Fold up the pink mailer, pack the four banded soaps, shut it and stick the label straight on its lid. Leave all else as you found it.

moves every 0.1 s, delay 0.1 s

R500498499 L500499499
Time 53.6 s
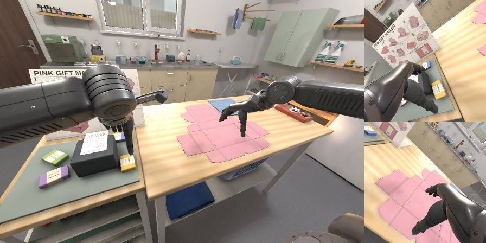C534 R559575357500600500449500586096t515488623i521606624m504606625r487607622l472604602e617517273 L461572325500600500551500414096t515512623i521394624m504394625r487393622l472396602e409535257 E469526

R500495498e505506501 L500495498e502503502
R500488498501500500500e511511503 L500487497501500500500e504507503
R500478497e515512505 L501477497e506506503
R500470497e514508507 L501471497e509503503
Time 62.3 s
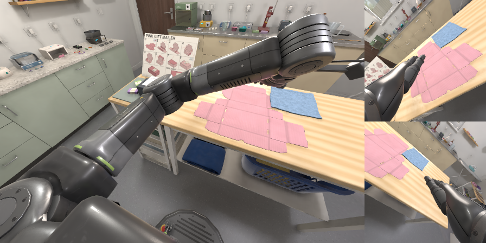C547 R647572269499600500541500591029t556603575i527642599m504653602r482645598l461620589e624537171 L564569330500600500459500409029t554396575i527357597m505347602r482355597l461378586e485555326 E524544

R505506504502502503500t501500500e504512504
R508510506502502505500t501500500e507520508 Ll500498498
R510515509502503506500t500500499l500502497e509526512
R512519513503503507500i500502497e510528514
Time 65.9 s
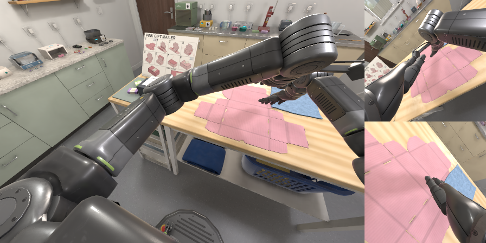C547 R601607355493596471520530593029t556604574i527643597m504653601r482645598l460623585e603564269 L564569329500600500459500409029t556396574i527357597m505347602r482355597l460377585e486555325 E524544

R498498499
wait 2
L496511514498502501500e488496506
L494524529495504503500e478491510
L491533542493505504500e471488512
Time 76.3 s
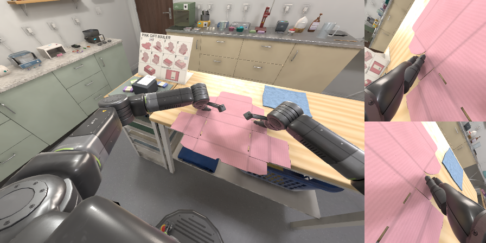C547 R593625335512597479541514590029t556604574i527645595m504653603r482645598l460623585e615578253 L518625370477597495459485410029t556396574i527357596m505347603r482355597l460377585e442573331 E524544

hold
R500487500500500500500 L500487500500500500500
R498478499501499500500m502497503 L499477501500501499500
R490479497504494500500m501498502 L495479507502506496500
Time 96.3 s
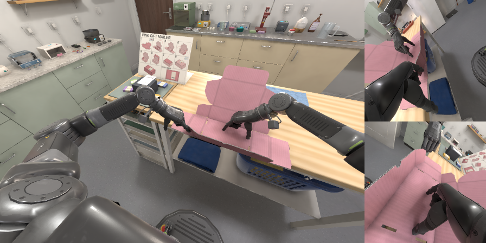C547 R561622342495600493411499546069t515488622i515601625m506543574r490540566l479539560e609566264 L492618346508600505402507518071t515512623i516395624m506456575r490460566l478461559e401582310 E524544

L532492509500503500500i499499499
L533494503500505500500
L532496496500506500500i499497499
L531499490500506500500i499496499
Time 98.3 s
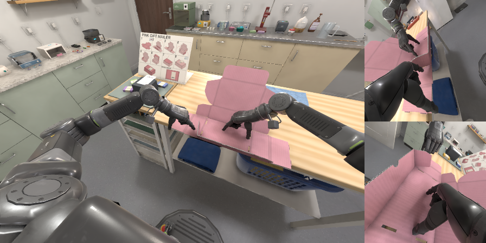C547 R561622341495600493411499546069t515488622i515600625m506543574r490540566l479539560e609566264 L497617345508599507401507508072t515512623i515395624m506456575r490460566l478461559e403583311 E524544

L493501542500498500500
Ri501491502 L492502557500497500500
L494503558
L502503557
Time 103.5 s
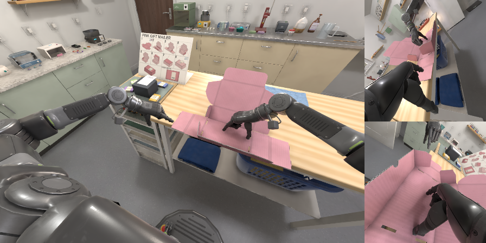C547 R561622342495600493411499546068t514488622i515599625m506543574r490540566l479539560e610566264 L469615353524596515403524501072t515513623i515394624m506456575r490460566l478461559e382566294 E524544

Rt500505501 L498554511502495485500e506535496
Ri502492502 L513540503501496490500e508535499
L520518496e506519501
L521497492499500499500e503505503
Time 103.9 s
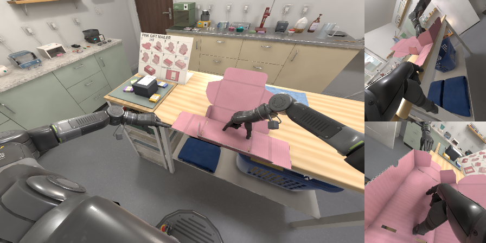C547 R561622341495600493411499546068t515488622i515600625m506543574r490540566l479539560e610566264 L466634356540590519409542495072t515513623i515394624m506456575r490460566l478461559e382574291 E524544

L517487493497502500500t500497501i500503501
L512480496
L510473498t500495502
L510468498500502500500i500502501
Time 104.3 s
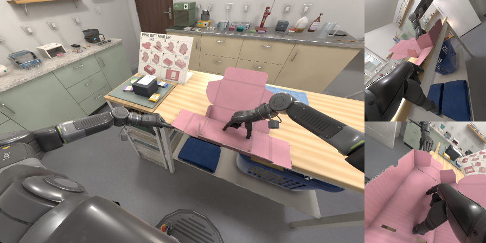C547 R561622341495600493411499546068t515489622i515600625m506543574r490540566l479539560e610566264 L473630354541590516410542495069t515511623i515397625m506456575r490460566l478461559e383574292 E524544

L513464499500504500500t500496501i500504501
L518462499500507499500t500497501i500505501m500500499
Rt500504501i501492502 L523462498500509498500t500489502i500511502m500500497r500500497l501500498
L528464497499512496500t500479503i500518502
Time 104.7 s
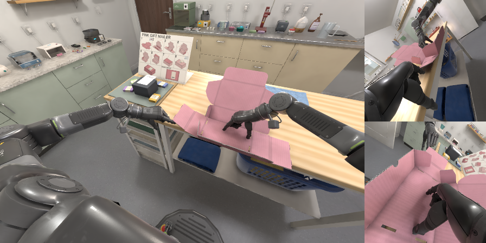C547 R561622341495600493411499546068t515489622i515600625m506543574r490540566l479539560e610566264 L476620353542590515409542498062t515507625i516403626m506456575r490460566l478461559e383571294 E524544

L533466495499514494500t500475502i500519500m500500497r500500497l501500497e520518519
Ri501493501 L538471493498515491500t501477501i501517499m500500497r500500497l501500497e526522522
Ri501494501 L542476491498516490500t501480498i501513497m500500497l500500498e530524523
Rt500504500 L545484488497515489500t500493498i500500498m500500499r500500499e534528522
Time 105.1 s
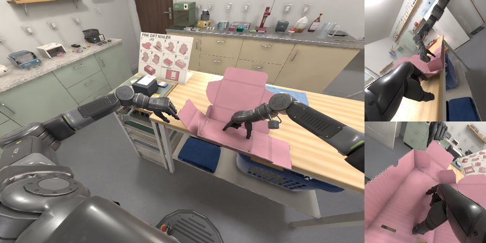C547 R561622342495600493411499546068t515489623i515599626m506543574r490540566l479539560e610566264 L489605351550586506414549514022t515482628i516433629m506456571r490460563l479461556e390577301 E524544

L546490487497514488500t500502498i499490499m500500503r500500502l500500502e535529519
L544497485496512487500t499517499i498479499m500500502r500499503l500501503e534529514
L542502485495510487500t499503499i498492499m500500502r500499503e533528510
Ri501492502 L540507485495507488500t499498499i498502498m500500502r500500502l500500502
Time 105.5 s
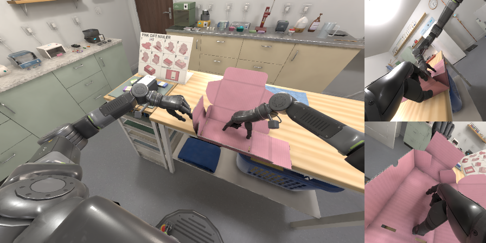C547 R561622341495600493411499546068t515488622i516600625m506543574r490540566l479539560e610566264 L505601346563578492426562527020t516478626i516429627m506456572r490460564l479461557e402587308 E524544

L536511486495505488500t500498499i499501499m500500503
L527510489496503492500t500507499i500493499m500500502l500500501
Ri500491502 L516505493498502496500t500514500i500483500r500500501
L508500496i500481500
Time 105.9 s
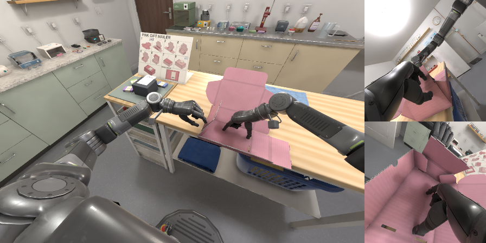C547 R561622341495600493411499546068t515488622i516600625m506543574r490540566l479539560e609566264 L519603340572567482439574528023t515480624i515428625m506457574r490460566l479461559e413597309 E524544

Lt500507500i500484500
Li500490499
hold
Li501498500
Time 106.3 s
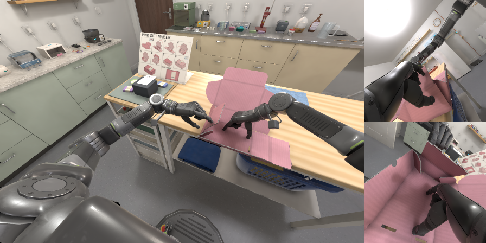C547 R561622341495600493411499546068t515488622i515600625m506543574r490540566l479539560e609566264 L520604340573566481440575528043t515491625i515410625m506457574r490460566l478461559e415598309 E524544

Li501500500
Li501502501
Li501503501
Li501504501
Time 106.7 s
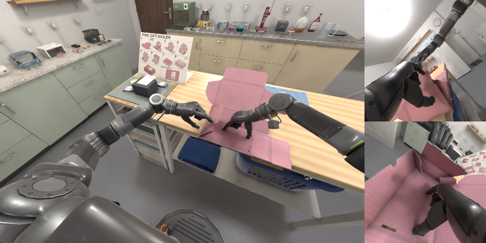C547 R561622341495600493411499546068t515488622i515600625m506543574r490540566l479539560e609566264 L520604340573566481440575528045t515492624i515408624m506457574r490460566l478461559e414598309 E524544

L500491499502500503500t500507500i501497501
L499473500504500508500t500513500i501490500
L500457501507500513500t500516500i501486499
L501453500507500516500t500514498i501484496e497457524
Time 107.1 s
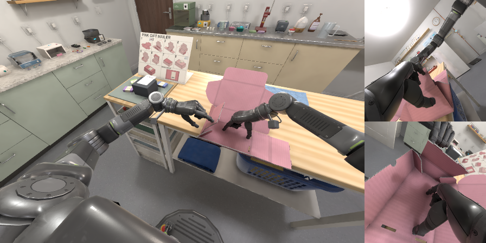C547 R561622341495600493411499546068t515488622i515600625m506543574r490540566l479539560e609566264 L520602339572567482438573529048t515495625i515408626m506457574r490460566l478461559e414595311 E524544

L503459499508500517500i500487495
L504467497508500517500i499497499
L506474497508500517500t500502500i499502501
L507477496508500517500i499505502
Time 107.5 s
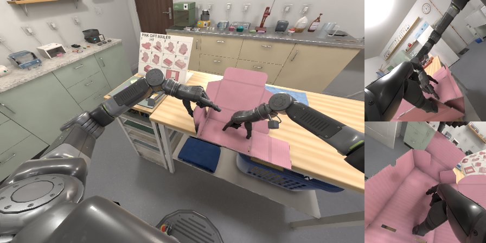C547 R561622341495600493411499546068t515488622i515600625m506543574r490540566l479539560e609566264 L520586340554584490424554536074t515512623i516389621m506457574r490460566l478461559e414581319 E524544

R501499497 L508477496508500517500
R501479497 L508477496508500516500
R501458498e505477499 L506481497507500514500
R501441498t500498501i501503500e505469500 L503488497
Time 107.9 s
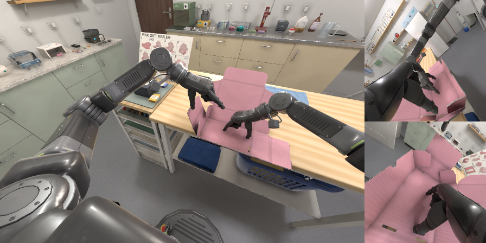C547 R561622341495600492411499546064t515491622i515597626m506543574r490540566l479539560e610565263 L521579339537593498415535540072t515513623i515394623m506457574r490460566l478461559e420570326 E524544

R504443492501501499500t500496500i500511497e509470494 L510497499500499506500
R511453481502503499500t500496500i500512497e518477482 L529505504496498510500
R522467470504506499500e529484465 L546515508493498515500
R532483460506507500500i499506498e536492451 L553525510493498517500
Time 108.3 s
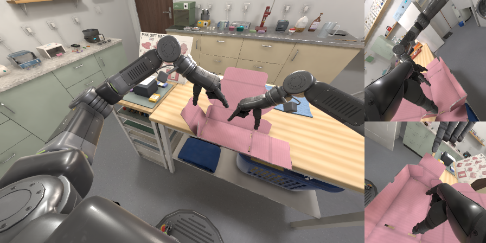C547 R562600338497600494412500547068t515489623i516600626m506543574r490540566l479539560e614554260 L526576339523597501411521539072t515513623i515394623m506457574r490460566l478461559e428565329 E524544

R536493454507508500500 L546537508494498516500
R535498451507509499500 L530547506497498512500
R532497450506509499500 L516555505498499507500e522516498
R528499448506508499500 L507560505500499504500
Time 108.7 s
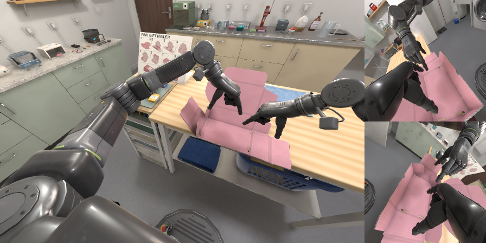C547 R574596323497600503417496556072t515488623i515605624m506543574r490540566l479539560e626552239 L541588342503600492407505536072t515513623i515394623m506457574r490460566l478461559e449564332 E524544

R522502447504506499500 L505560504500500503500
R514506445503503499500 L505560503
R508509444 L503556502500500502500
R502511443500500500500 L501547501
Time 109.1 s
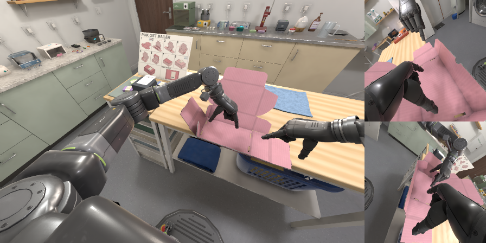C547 R584597304499600510422493563072t515488623i515605624m506543574r490540566l479539560e633553214 L544611344498600491407501536072t515513623i515394623m506457574r490460566l478461559e454573331 E524544

R499509452 L499531500
R498505471 L498516499
hold
Lt500498501
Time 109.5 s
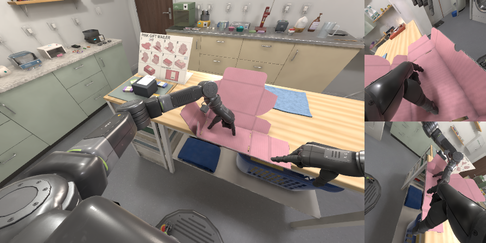C547 R585600286499599511422493563072t515488623i515605624m506543574r490540566l479539560e633554197 L545623345497600492407500536073t515514622i515394623m506457574r490460566l478461559e455578330 E524544

Lt501498501
Lt501497501i501501500
hold
hold
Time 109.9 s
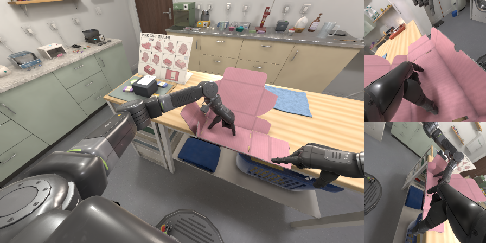C547 R585600286499599510422493562072t515488623i515605624m506543574r490540566l479539560e633554197 L545622345497600492407500536074t515514622i515394623m506457574r490460566l478461559e455578330 E524544

R499500503
Lt501496502
Li501503501
Lt501495502i501505502
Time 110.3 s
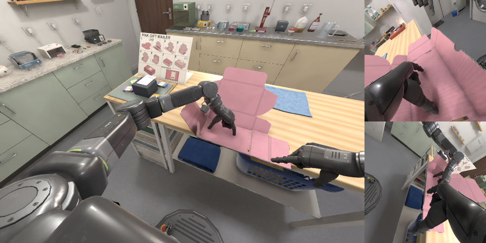C547 R585600287499599510422493562072t515488623i515605624m506543574r490540566l479539560e633554197 L545622345497600492407500536074t515514622i515394623m506457574r490460566l478461559e455578330 E524544

Li501507502
Li500508503
R500505502e500498501 Lt500495502i500510503
R503525505e500503504 Lt500494502i500511503
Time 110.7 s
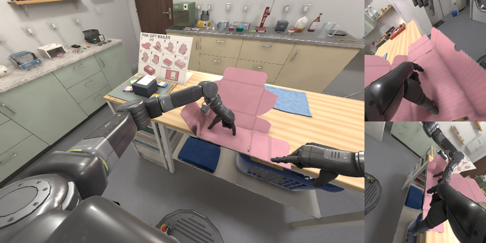C547 R585600287499599510422493562072t515488623i515605624m506543574r490540566l479539560e633554197 L545622345497600492407500536073t515514622i515394623m506457574r490460566l478461559e455578330 E524544

R507545508e500508508 Li501512503
R509558509 Lt501493502i501512503
R510550512 Li501513503
R511524519
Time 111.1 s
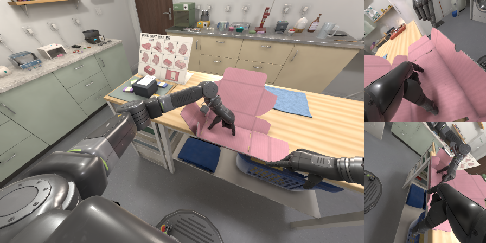C547 R587615289499600510422493562072t515488623i515605624m506543574r490540566l479539560e633557200 L546623345498600492407501536073t515514622i515396624m506457574r490460566l478461559e455579330 E524544

R512498525 Lt500491503
R509483530
R504483530
R496486530 Lt500490503
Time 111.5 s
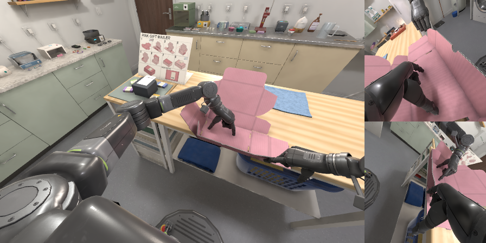C547 R591620296499600510422493562072t515488623i515605624m506543574r490540566l479539560e633559207 L546623345498600492407501536073t515515622i515396624m506457574r490460566l478461559e455579330 E524544

R491487530500499500500e498496530
R484490528500496500500i500502499 L496510500t500489503
R480492526500495500500
R475497521500494500500
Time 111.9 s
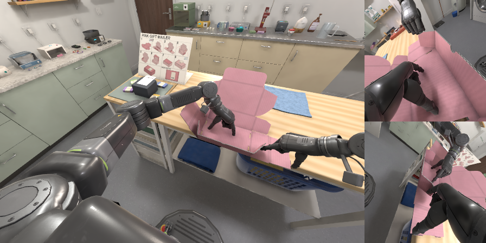C547 R589614308499600509421493561071t515488623i515604624m506543574r490540566l479539560e633559218 L546623345498600492407501536072t515514622i516396624m506457574r490460566l478461559e455579330 E524544

R472499516500493500500i500505498 Lt500489503
R470503510501493500500i499507498 Lt500488503
R470506504501494500500i500507497
R471509496500495500500i500507497
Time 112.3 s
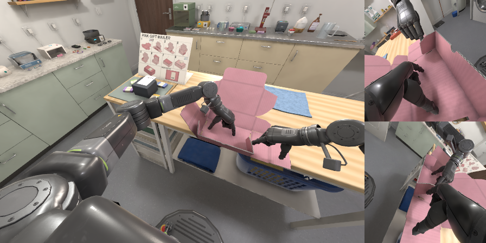C547 R579614314498600509416493554070t515488623i515603625m506543574r490540566l479539560e631560228 L546623345498600492407501536072t516514622i516396624m506457574r490460566l478461559e455579330 E524544

R474510491e499500505
R481507490 Lt500487504i500513503
R489504493
Ri501500500 Lt500487504
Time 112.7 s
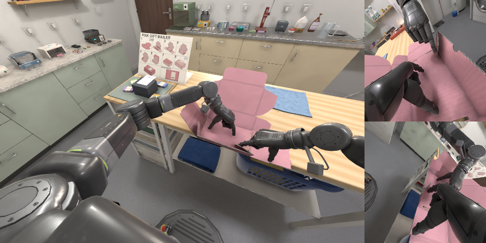C547 R570617312497600509414493550073t515488623i515609622m506543574r490540566l479539560e630560231 L546622345498600492407501536072t515514622i516396624m506457574r490460566l478461559e455578330 E524544

R498501499 Lt499487504
R499500500i501499501 Li500513503
R505498500500502500500i501498501 Lt499487504
R521492502500508500500
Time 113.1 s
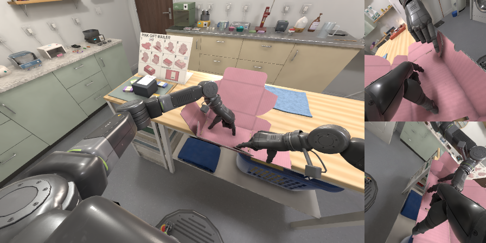C547 R569618311497600509414493550073t515488623i515608622m506543574r490540566l479539560e630560231 L546622345498600492407501536072t515513623i516396624m506457574r490460566l478461559e455578330 E524544

R536488501500514500500i500496501
R541489495500515500500i500496501 Lt499487504
R536495485500513500500i500499501
R528502476500510500500i500501500
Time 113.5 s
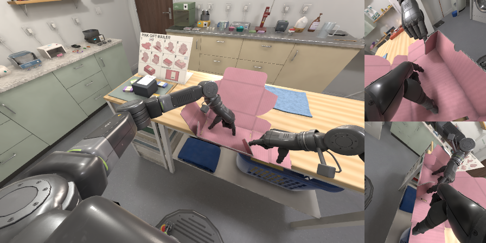C547 R579615311498600510422493562071t515488623i516605624m506543574r490540566l479539560e632559223 L546622345498600492407501536071t515513623i516396624m506457574r490460566l478461559e455578330 E524544

R520505474500509499500 Li499513503
R511504483
R503502493 Lt499486503
Li500513503
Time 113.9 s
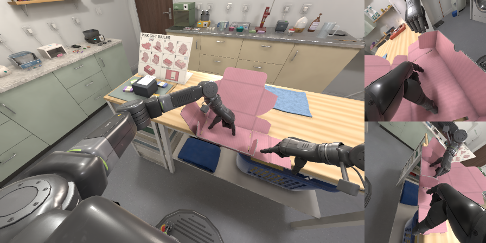C547 R588616302500599510429493570070t515488623i516603625m506543574r490540566l479539560e634558211 L545622345498600492407500536071t515513623i515396624m506457574r490460566l478461559e455578330 E524544

hold
hold
hold
R518501513500501500500e500498505 Lt500486504
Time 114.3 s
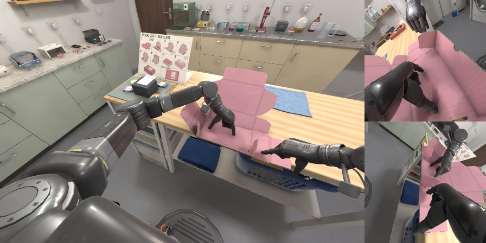C547 R588616302500599510429493570070t515488623i516602625m506543574r490540566l479539560e634558211 L545622345497600492407500536071t515513623i515396624m506457574r490460566l478461559e455578330 E524544

R536503525500502500500 Li501513503
R550504534
R548504535500502500500 Lt500486504
R543504540500501500500
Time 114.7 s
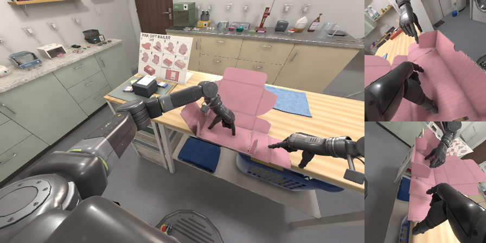C547 R601617311500599510430493571070t515488623i516602625m506543574r490540566l479539560e633559215 L546622345498600492407501536071t515512623i515396624m506457574r490460566l478461559e455578330 E524544

R536504546500500500500e491507544
R526506551500496500500e485508554
R518508554500493499500e478511561
R500514546500487499500e474513559
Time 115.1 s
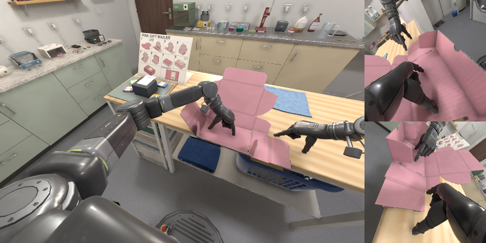C547 R614620328499600510429492570070t515488623i516602625m506543574r490540566l479539560e630562230 L545623345498600492407500536071t515512623i515396624m506457574r490460566l478461559e455579330 E524544

R486516533500484499500
R481503510501488499500
R484489490t499505502
R480481478501504500500t498507502i501510497
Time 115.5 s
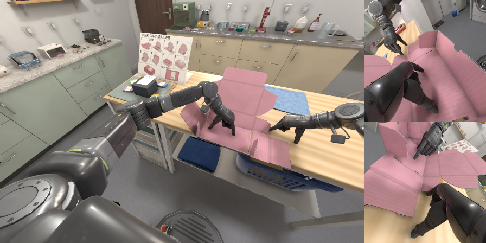C547 R612622337499600509419493558071t515484622i514596626m506543574r490540566l479539560e622565247 L546622345498600492407501536071t516513623i516396624m506457574r490460566l478461559e455578329 E524544

R474478476500511500500i502512496 Lt499485503
R467480479499517500500t500501500i502514495
R461483483499519500500i502513495 Lt499485503
R459487489500521500500i502512496e507479484 Li500512503
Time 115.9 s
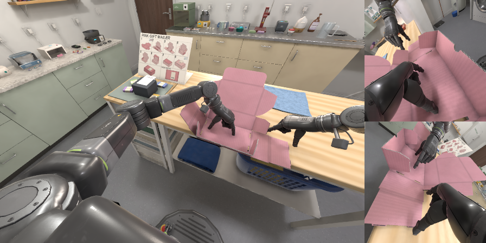C547 R603615329500600510428493569070t515488623i515603625m506543574r490540566l479539560e628561235 L545622346498600492407501536071t515513623i515396624m506457574r490460566l478461559e455579330 E524544

R459490494500522500500
R459494501500522500500i501507497
R459498507500521501500i501504498
R464502514501518501500
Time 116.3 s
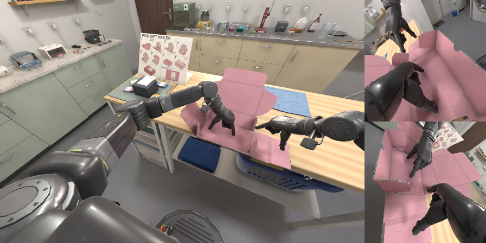C547 R590612327503600509448494585073t515488623i516610622m506543574r490540566l479539560e630554232 L545623346497600492407500536071t515512623i515396624m506457574r490460566l478461559e455578330 E524544

R470507519501514501500i500502499
R479512523500509500500i500502499
R488513521500503500500i499502499e489504524
R507503504500496500500
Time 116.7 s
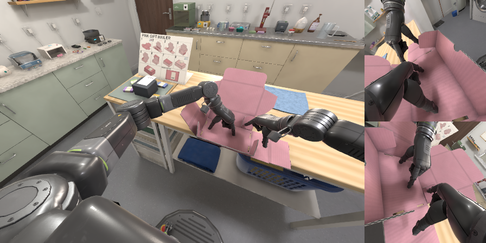C547 R578615334504600509466493594072t515488623i516607623m506543574r490540566l479539560e626554241 L546623345497600492407500536071t515512623i515396624m506457574r490460566l478461559e455578330 E524544

R524492485500489500500
R538488476500484500500i500502499
R543493480500480500500
R545502491500479500500i500499500 Lt499487503
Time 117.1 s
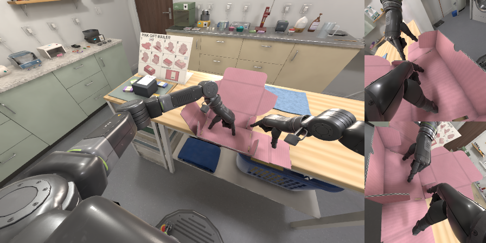C547 R587613330503599510452493588072t515488623i516607623m506543574r490540566l479539560e628553237 L545622345497600492407500536070t515512623i515396624m506457574r490460566l478461559e455578330 E524544

R543507500500480500500 Lt499488503
R528507503500487500500 Lt499489503
R512503503500494500500 Lt499490503
R501500501
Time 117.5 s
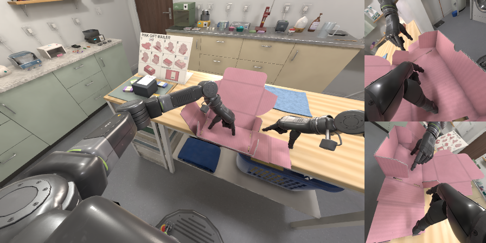C547 R600615329501599510435493575069t515488623i516602625m506543574r490540566l479539560e629558232 L545622345498600492407501536071t515513623i515397624m506457574r490460566l478461559e455578329 E524544

Ri500504499
hold
hold
hold
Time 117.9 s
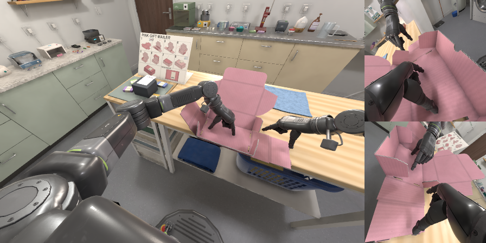C547 R600615329501599510434493575071t515488623i516605624m506543574r490540566l479539560e629558233 L546622345498600492407501536071t515513623i515397624m506457574r490460566l478461559e455578330 E524544

R504497478502500500500
R508494456503500501500e513494450
R512491439505501501500
R511490439505500501500
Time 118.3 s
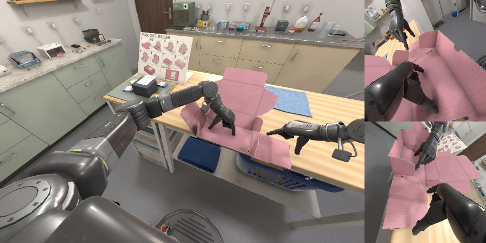C547 R602614322501599512434492575071t515488623i516606624m506543574r490540566l479539560e632557224 L546622345498600492407501536071t516513623i516397624m506457574r490460566l478461559e455578329 E524544

R510491440505500501500
R511493441505500501500
R514501443506501502500
R519510450508501503500
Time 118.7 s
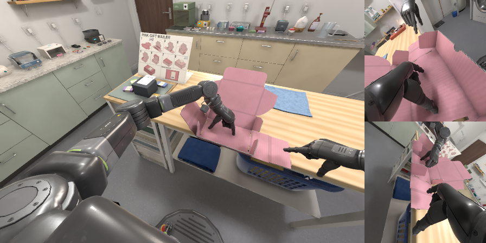C547 R607611297500598520435484575071t515488623i516606624m506543574r490540566l479539560e633556199 L545622345498600492407501536071t515513623i515397624m506457574r490460566l478461559e455578330 E524544

R524526463510502506500
R526536479512503507500 Lt499489503
R521536492510503506500
R511524500506502503500
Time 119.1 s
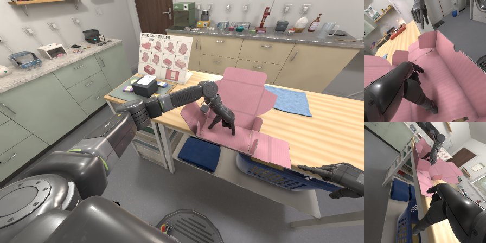C547 R615621285493594533439469573071t515488623i516606624m506543574r490540566l479539560e630555182 L545622346498600492407501536071t514512623i515397624m506457574r490460566l478461559e455578330 E524544

R503514504503501502500
R500511505502501502500 Lt500489503
R500511504502502502500
R499511504503501502500
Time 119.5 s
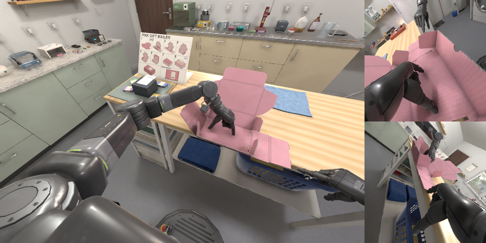C547 R617627285491592538442464573071t515488623i516606624m506543574r490540566l479539560e630557183 L545622345498600492407501536070t515512623i515397624m506457574r490460566l478461559e455578330 E524544

R500511503503501501500
R500510504502501501500
R499510505502501501500
R499510505502501502500 Li501512503
